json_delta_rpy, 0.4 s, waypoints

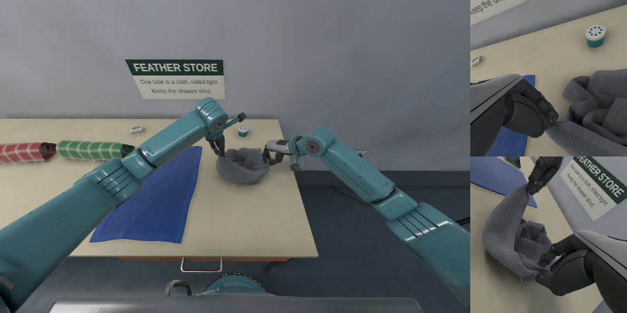R 543 -141 884, 7 6 -100, 73 67 9, 0, tips 19 41 123, 28 57 125, 4 55 123. L 554 50 920, -17 -30 -94, -77 -55 31, 0, tips 11 -47 121, 19 -51 124, 4 -55 125. Base. Head 0 49. Camera 142 0 1372, 66 0 -75, 0 -100 0

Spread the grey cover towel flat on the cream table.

{"right": {"position": {"x": 4.6, "y": -6.3, "z": 50.9}, "rotation": {"roll": 3.1, "pitch": -2.3, "yaw": -10.5}, "thumb": {"thumb_x": 0.1, "thumb_y": 26.8, "thumb_z": -13.3}, "index": {"index_x": -7.6, "index_y": -18.7, "index_z": -8.5}, "middle": {"middle_x": 0.7, "middle_y": -5.9, "middle_z": -2.9}}, "left": {"position": {"x": 1.0, "y": 7.7, "z": 48.7}, "rotation": {"roll": 0.8, "pitch": -11.3, "yaw": -5.8}, "thumb": {"thumb_x": 8.1, "thumb_y": -22.5, "thumb_z": -11.7}, "index": {"index_x": 0.4, "index_y": 15.7, "index_z": -7.9}, "middle": {"middle_x": 0.8, "middle_y": 10.0, "middle_z": -4.6}}}
